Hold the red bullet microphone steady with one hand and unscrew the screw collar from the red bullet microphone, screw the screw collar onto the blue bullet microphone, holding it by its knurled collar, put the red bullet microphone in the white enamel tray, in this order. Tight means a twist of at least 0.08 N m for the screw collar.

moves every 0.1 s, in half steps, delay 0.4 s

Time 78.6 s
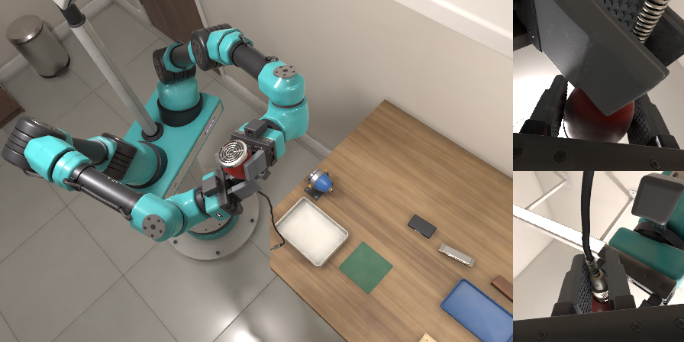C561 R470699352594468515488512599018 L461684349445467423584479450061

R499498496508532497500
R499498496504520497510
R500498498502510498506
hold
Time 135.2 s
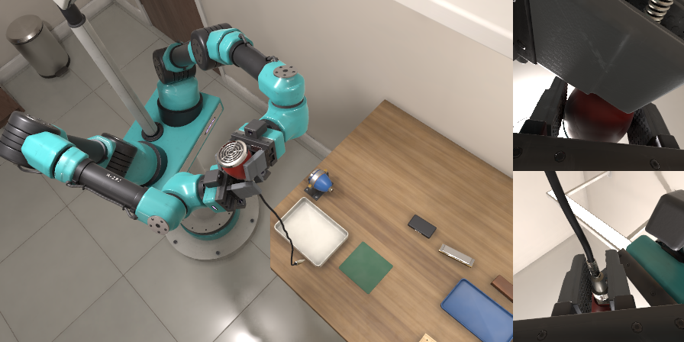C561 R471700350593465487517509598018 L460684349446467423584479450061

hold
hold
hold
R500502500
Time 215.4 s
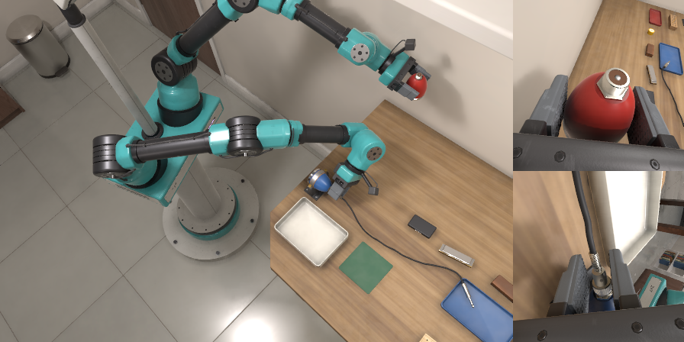C561 R513836400444568452451426453024 L579770449574536444439500420060

R505500505560500439500
R507498505558500441500
R507498503553500446500
R505498503549500450500
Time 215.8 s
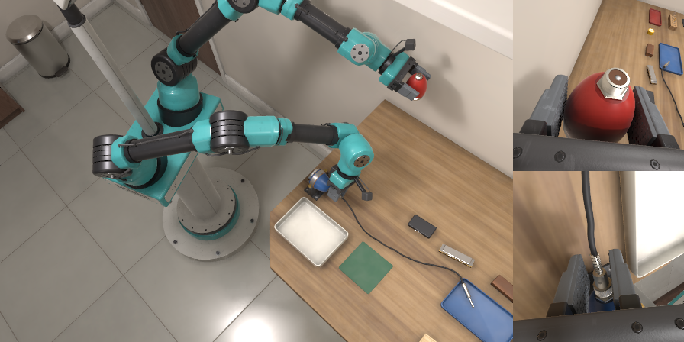C561 R513837401471593477433464436024 L579770449574536444439500420060

R505496503544500455500
R504496501539500460500
R502498502537500462500
R502498502535500465500
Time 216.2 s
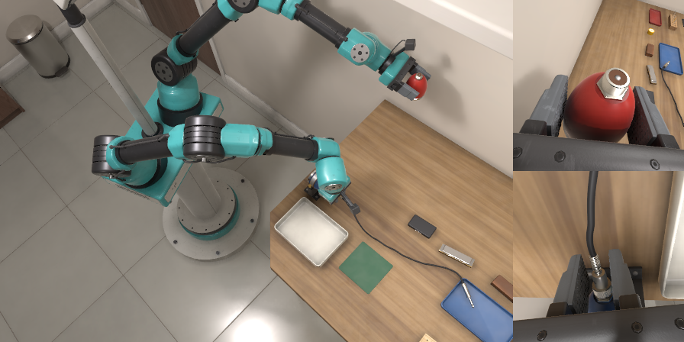C561 R515837403513597518429522433024 L579770449574536444439500420060

R505496503535498463500
R505494503537498462500
R504494499534500467500
R504496497525500474500
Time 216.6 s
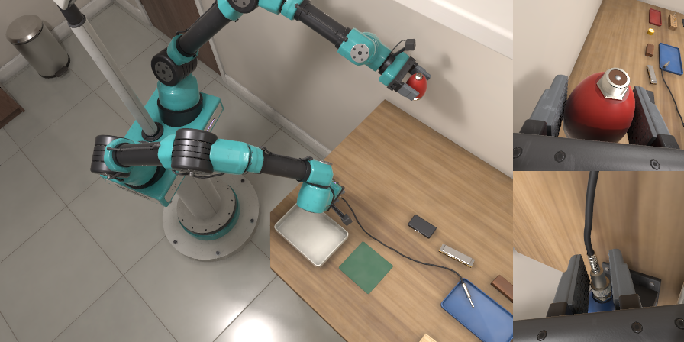C561 R515836403541580544442560445024 L579770449574536444439500420060

R502498500514498484476
R502498500507498493500
hold
hold
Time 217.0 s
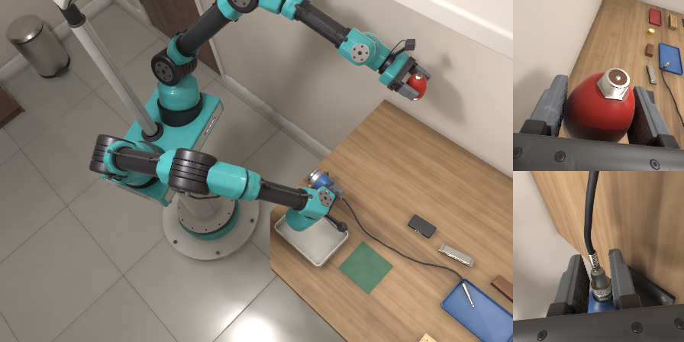C561 R516835404559554560460584463024 L579770449574536444439500420060

R500500500495500507500
R498504500481500521500
R498506500470500531500
R498506498467500535500
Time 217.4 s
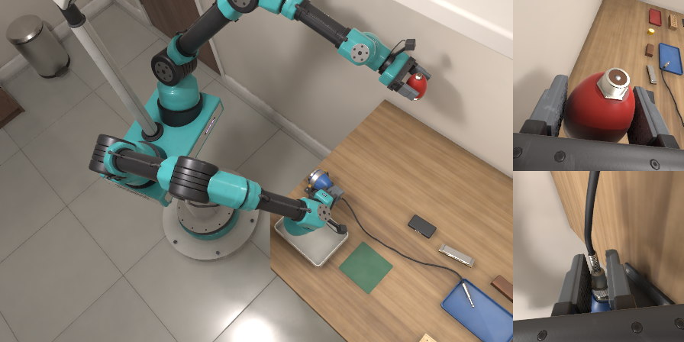C561 R516835404562546564467589469018 L579770449574536444439500420060

R498506498467500535500
R498506498465500535500
R498504498465500537500
R498504498465502537500
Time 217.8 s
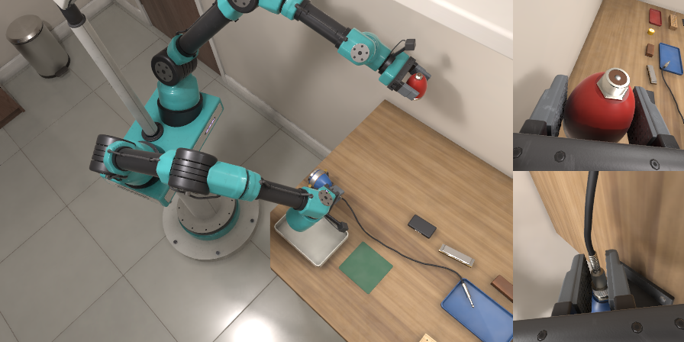C561 R516836403555561557456579458018 L579770449574536444439500420060

R497504496463502538500
R495504497456502545500
R495502495447502552500
R495502495445502554500
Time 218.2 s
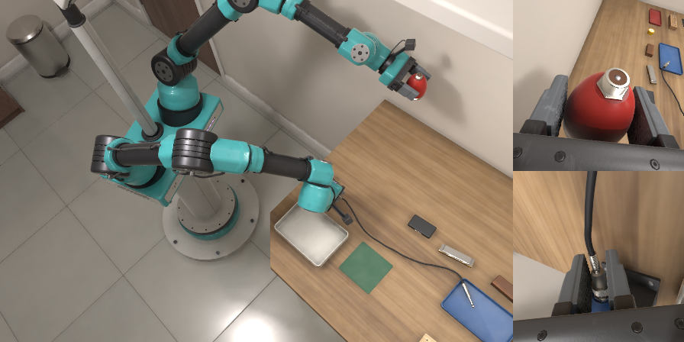C561 R515836403534586539438551441018 L579770449574536444439500420060

R495500495444502557500
R495498495444502557500
R495498495445502553500
R497498496450500548500
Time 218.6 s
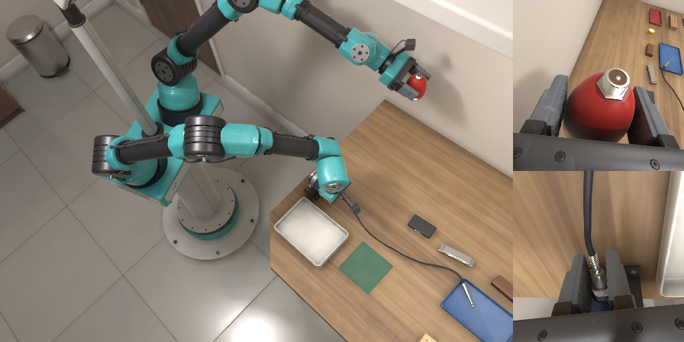C561 R514837402502600508428507431018 L579770449574536444439500420060

R497496496459500540500
R498498498472500526500
R500498500484500513500
R500500500493500505500
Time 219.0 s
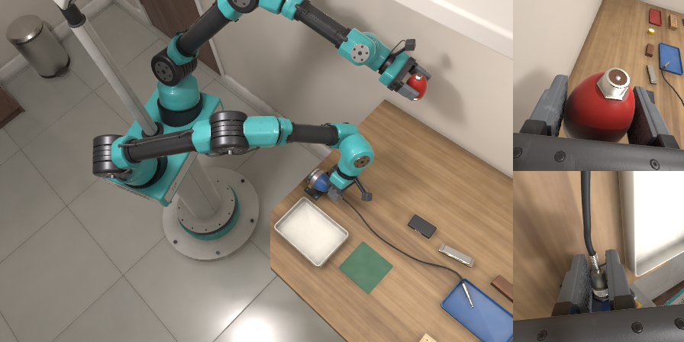C561 R513836401461587469437451440018 L579770449574536444439500420060

R500500500
hold
hold
R500500500498502500510
